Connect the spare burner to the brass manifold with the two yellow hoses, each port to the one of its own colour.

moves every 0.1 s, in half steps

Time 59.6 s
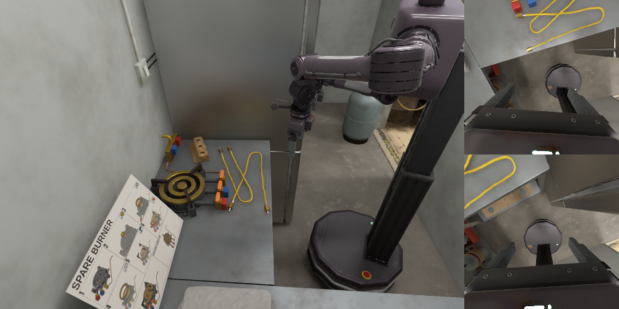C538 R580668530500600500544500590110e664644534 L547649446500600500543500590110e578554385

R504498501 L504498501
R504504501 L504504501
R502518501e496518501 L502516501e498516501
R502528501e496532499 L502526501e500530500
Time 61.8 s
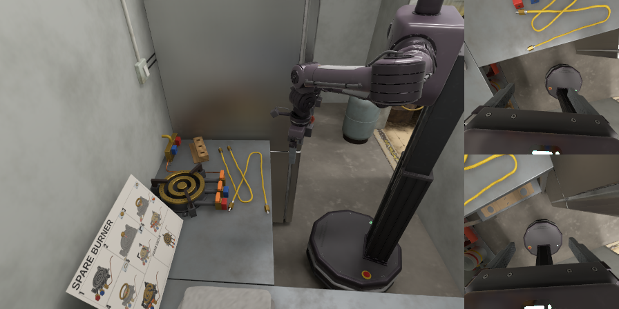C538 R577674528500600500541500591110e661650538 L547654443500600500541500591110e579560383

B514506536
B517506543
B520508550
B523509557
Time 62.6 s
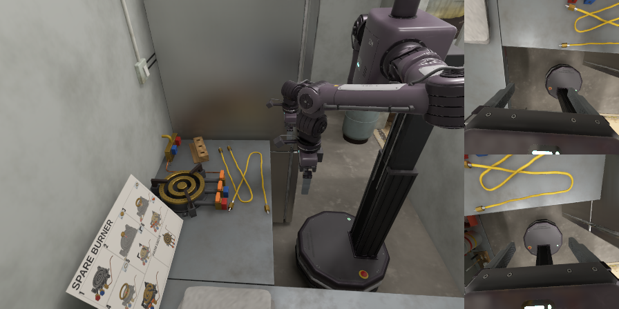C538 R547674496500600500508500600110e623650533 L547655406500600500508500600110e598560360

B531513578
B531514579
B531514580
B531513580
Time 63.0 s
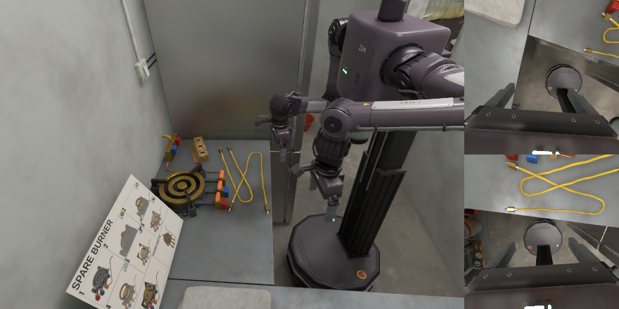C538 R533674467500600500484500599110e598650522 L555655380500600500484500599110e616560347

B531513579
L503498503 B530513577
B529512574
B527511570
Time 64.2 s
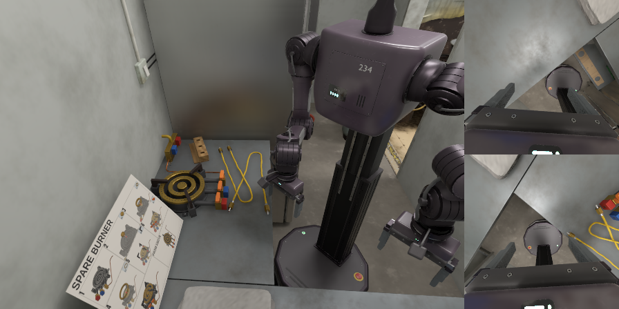C538 R530674399500600500436500577110e557650480 L593655334500600500436500577110e662560338

B503501507
hold
hold
hold
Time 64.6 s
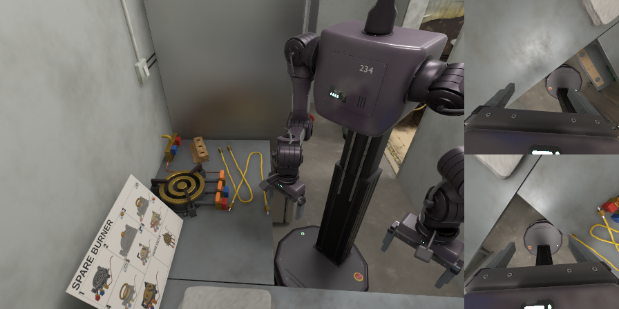C538 R530674397500600500435500576110e556650478 L594655334500600500435500576110e663560338

hold
hold
R499506510498496501460
R496514520495490503460
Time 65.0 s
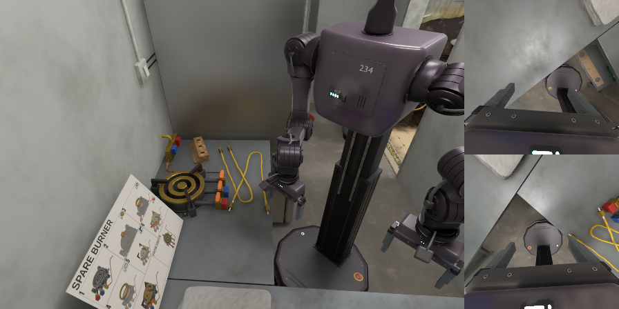C538 R530675398500600500434500575110e557650479 L594655333500600500435500576110e663560338

R493526533491484504460
R490536541488478505500
R490542549486472506460
R487546552484470506463
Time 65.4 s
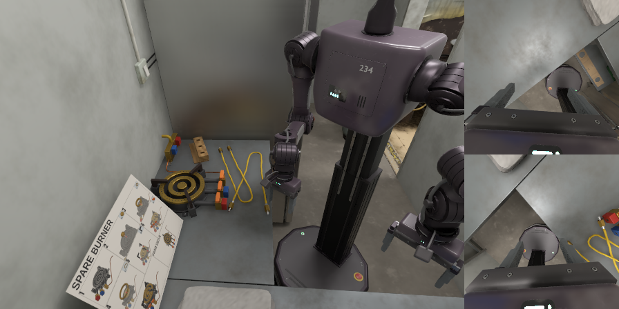C538 R528682406497600491422503563070e561650493 L594655334500600500435500576110e663560338

R489548553483468508500
R489548553483468508500
R489550553484468506500
R487550552483470508500
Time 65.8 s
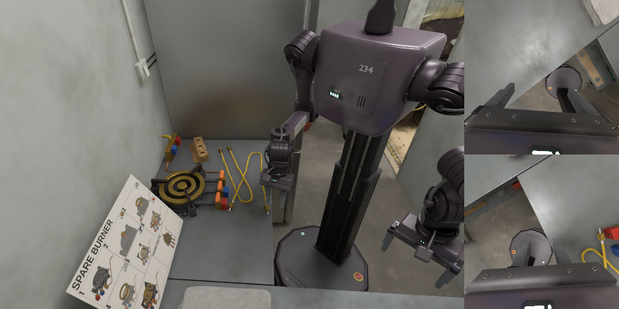C538 R526693417496597477409506541044e571646508 L594655334500600500435500576110e662560338

R489548553483470508500
R489548555483468508500
R489548555483468508500e528482520
R489546553484470506500
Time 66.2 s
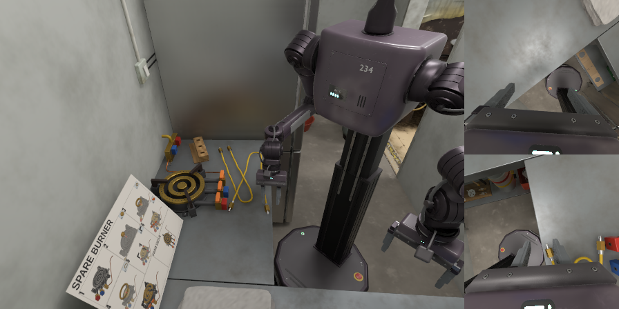C538 R523704429497593464402503517044e580641515 L594655334500600500435500576110e662560338

R493542548486474504500
R492536541488476505500
R495526532491482504500
R496514520495490503500
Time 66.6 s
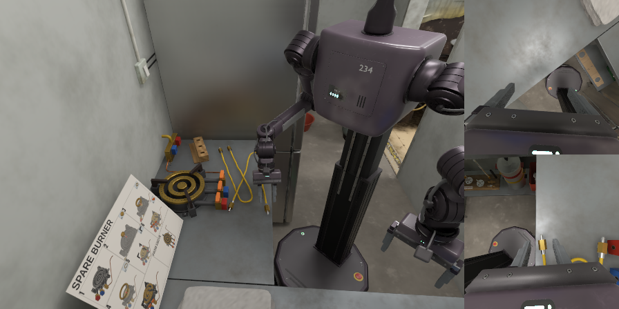C538 R522712437501590456400501499044e578639520 L594655334500600500435500576110e662560338

R499506510498496501500
hold
hold
hold
hold
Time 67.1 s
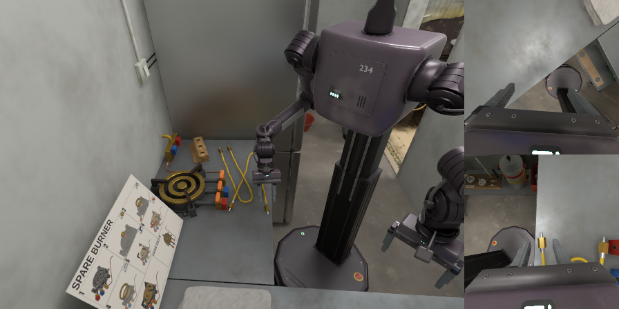C538 R521713438502589455400500497044e578638521 L594655334500600500435500576110e662560338

hold
R501500504
hold
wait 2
R499514502
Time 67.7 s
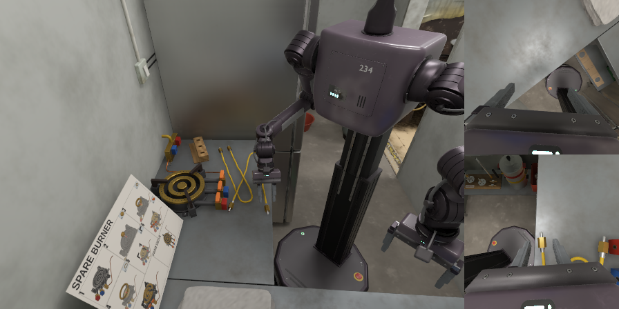C538 R522713439502589455400500497044e578638521 L594655334500600500435500576110e662560338

R499530502499498502500
R499538502
R501540502
R501534502
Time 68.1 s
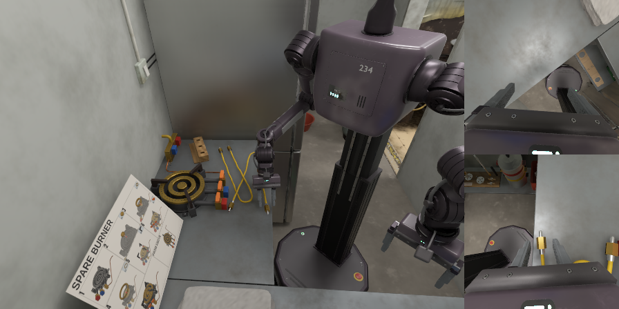C538 R522721438501589455400500496044e576639521 L594655334500600500435500576110e662560338

R501526504
R501514502
hold
R499500502
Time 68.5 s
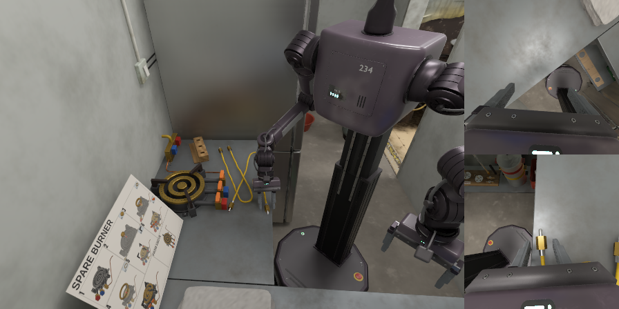C538 R522725439501589455400500496044e576640521 L594655334500600500435500576110e662560338

R499500502500500500460
R499500502500500500460
R501498502500500500460
hold
R499500502500500500463
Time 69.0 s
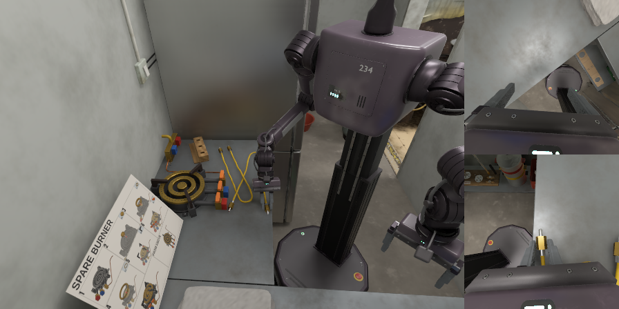C538 R522725439501589455400500496021e576640521 L594655334500600500435500576110e662560338

R499500502
hold
hold
R499484504
R499466504
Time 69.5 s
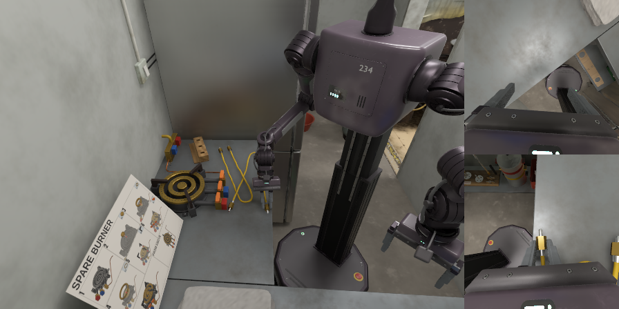C538 R521722439501589455400499496020e576639521 L594655334500600500435500576110e662560338

R497444503496500499500
R492424506492500500500
R478410512485500500500
R464404517480500498500e487498511
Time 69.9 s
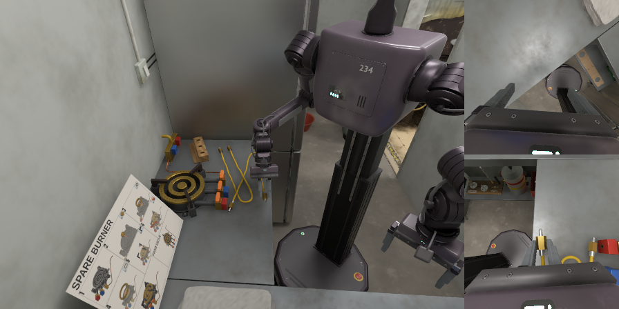C538 R518705440501585448400499497020e577638524 L594655334500600500435500576110e662560338

R454406522478502498500e476500512
R444412530480506498500e459492534
R431424537484512499500e441476562
R423436543490518499500e439470560
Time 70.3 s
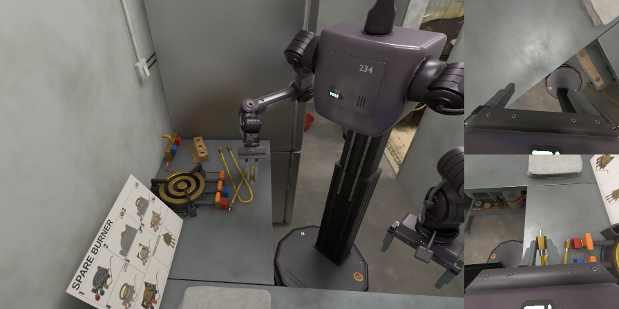C538 R504687447497578437400500504020e568635532 L594655334500600500435500576110e662560338

R417446545496522499500e450480538
R412452548500526500500e450476536
R410458553499528502500e458476532
R412466560499528502500
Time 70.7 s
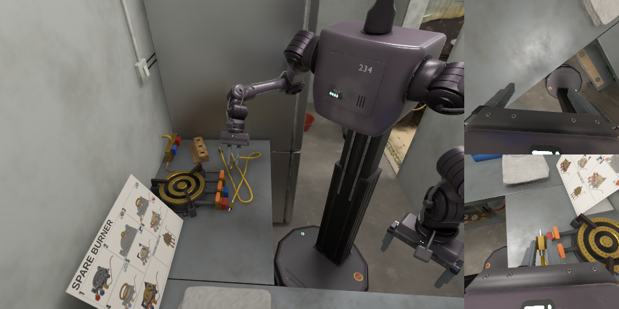C538 R485677458485577438403500524020e558629540 L594655334500600500435500576110e662560338

R418476570500530500500
R422484578500532500500
R430496586500534500500
R436506592500534500500
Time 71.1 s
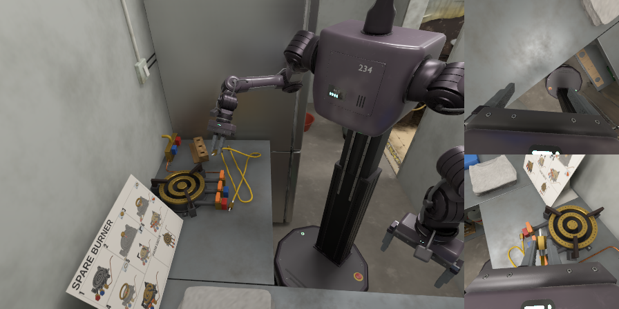C538 R468674476470577443412501547020e556628542 L594655334500600500435500576110e663560338

R442512596501534502500
R444516596501534502500
R446520595502536501500
R447524591501536498500
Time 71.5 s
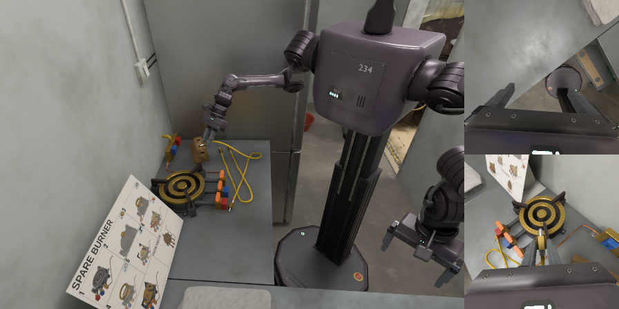C538 R455679497456577454427500569020e559628542 L594654334500600500435500576110e663560338

R451528584501536496500
R455532577504538495500
R463536564504538493500
R468538553504536493500
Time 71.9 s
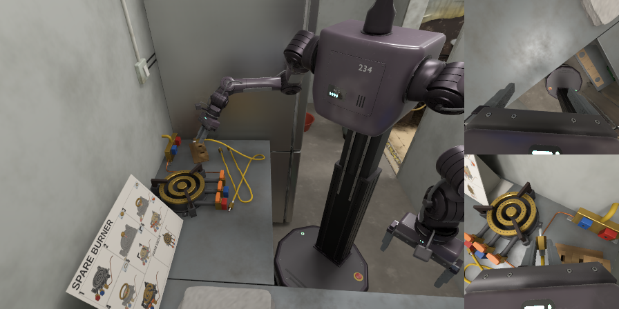C538 R446686513449580468449502586020e556630540 L594654334500600500435500576110e662560338

R472542546504536493500
R474544540505536491500
R476544539503534488500
R476544539503534488500
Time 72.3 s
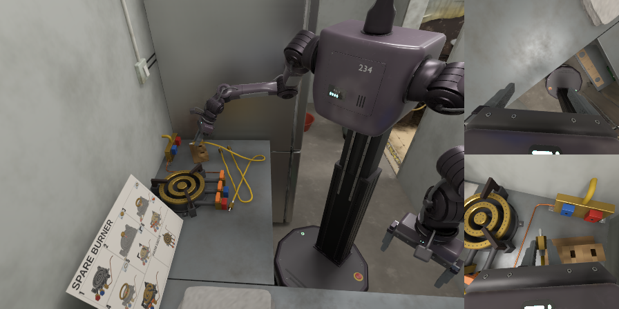C538 R439697522449585485475502597020e551633537 L594655334500600500435500576110e662560338

R476544539505536491500
R476544539505536491500
R473546538503534490500
R468546532502530492500
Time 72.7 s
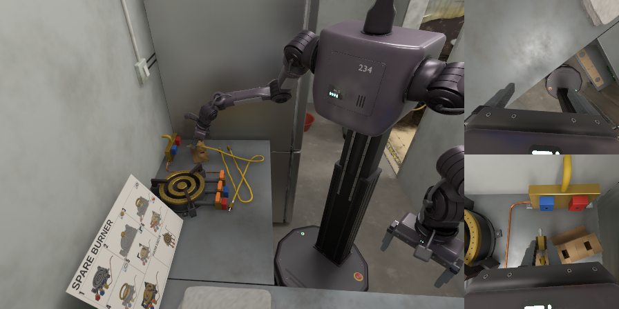C538 R433707530453588500502501600020e544635533 L594654334500600500435500576110e663560338

R460538524504520495500
R456530515503510497500
R460520507
R472514504
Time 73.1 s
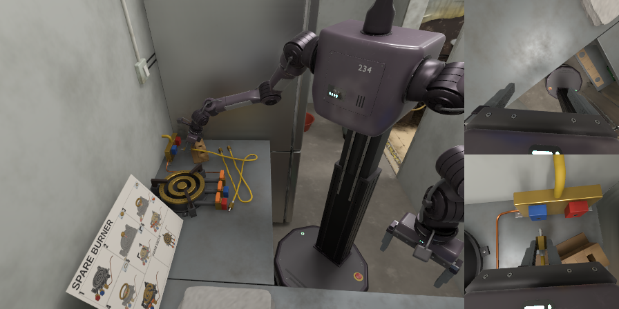C538 R424714533456590504509499600020e532635529 L593654334500600500435500576110e663560338

R487506501
hold
hold
R504498501
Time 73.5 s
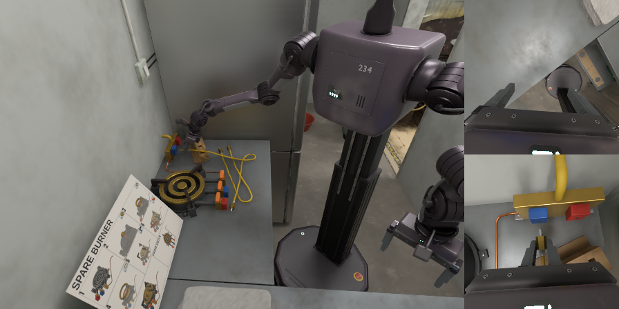C538 R423715533455589504508499600020e530635528 L594654334500600500435500576110e663560338

hold
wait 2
R504498499
hold
hold
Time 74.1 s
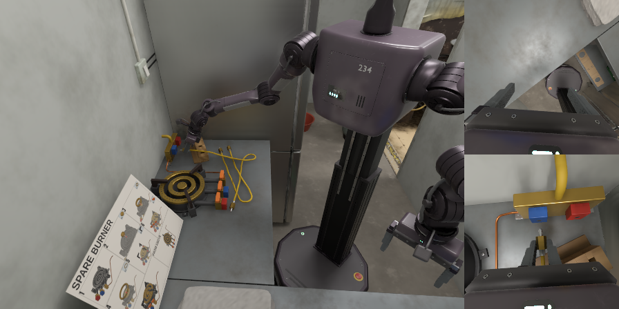C538 R423715533455589504508499600020e530635528 L594654334500600500435500576110e663560338

hold
R492496500
R484496499
R484496499
